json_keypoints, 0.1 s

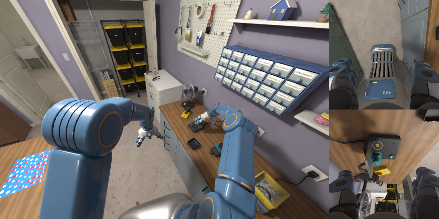R 612 -519 173, 46 9 -88, -19 98 0, 115, tips 0 -72 116, 15 70 117, -15 70 117. L 446 -39 295, 0 0 -100, 0 -100 0, 115, tips 0 72 116, 15 -71 117, -15 -71 117. Camera 62 -23 862, 72 -20 -66, -27 -96 0
{"right": {"points": [556.8, -529.6, 279.3, 625.0, -584.9, 173.3, 599.7, -452.7, 173.5], "thumb": [0.0, -71.6, 115.7], "index": [15.3, 70.5, 117.4], "middle": [-15.3, 70.5, 117.4]}, "left": {"points": [445.8, -39.2, 414.7, 445.7, -106.5, 294.7, 445.8, 28.1, 294.8], "thumb": [0.0, 72.0, 115.6], "index": [15.2, -70.7, 117.3], "middle": [-15.2, -70.7, 117.3]}}

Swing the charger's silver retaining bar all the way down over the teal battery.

{"right": {"points": [556.5, -529.5, 277.3, 624.6, -584.9, 171.4, 599.3, -452.7, 171.5]}, "left": {"points": [445.9, -39.2, 414.6, 445.9, -106.5, 294.6, 446.0, 28.1, 294.6]}}
